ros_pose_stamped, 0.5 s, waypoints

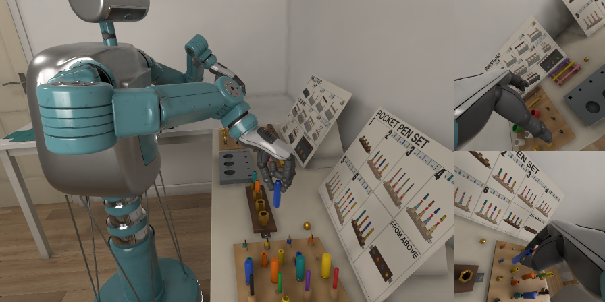R 491 -363 163, 4 -2 -100, 87 -50 4, 1, tips 15 36 124, 15 61 125, 6 44 64. L 409 238 225, 0 0 -100, -100 0 0, 96, tips 15 12 123, 21 -106 124, 4 -106 125. Base. Camera 388 -909 492, 0 92 -40, 100 -3 -7
right_pose: {position: {x: 0.4914, y: -0.3625, z: 0.1628}, orientation: {x: 0.865, y: 0.501, z: 0.011, w: 0.018}}
right_gripper: {position: 0.0013}
right_thumb: {thumb_x: 0.0154, thumb_y: 0.0363, thumb_z: 0.1239}
right_index: {index_x: 0.0155, index_y: 0.0608, index_z: 0.1251}
right_middle: {middle_x: 0.0065, middle_y: 0.0443, middle_z: 0.0637}
left_pose: {position: {x: 0.4091, y: 0.2382, z: 0.2251}, orientation: {x: -0.707, y: 0.707, z: 0.000, w: 0.001}}
left_gripper: {position: 0.0960}
left_thumb: {thumb_x: 0.0152, thumb_y: 0.0120, thumb_z: 0.1231}
left_index: {index_x: 0.0212, index_y: -0.1057, index_z: 0.1242}
left_middle: {middle_x: 0.0041, middle_y: -0.1062, middle_z: 0.1253}
base: {forward: 0.0000, left: 0.0000, turn_left: 0.000}

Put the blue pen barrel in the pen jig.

right_pose: {position: {x: 0.4724, y: -0.2291, z: 0.1099}, orientation: {x: 0.863, y: 0.504, z: 0.011, w: 0.013}}
right_gripper: {position: 0.0000}
right_thumb: {thumb_x: 0.0161, thumb_y: 0.0439, thumb_z: 0.1214}
right_index: {index_x: 0.0163, index_y: 0.0541, index_z: 0.1228}
right_middle: {middle_x: 0.0064, middle_y: 0.0443, middle_z: 0.0636}
left_pose: {position: {x: 0.4090, y: 0.2382, z: 0.2253}, orientation: {x: -0.707, y: 0.707, z: 0.000, w: 0.001}}
base: {forward: -0.0001, left: -0.0001, turn_left: 0.000}
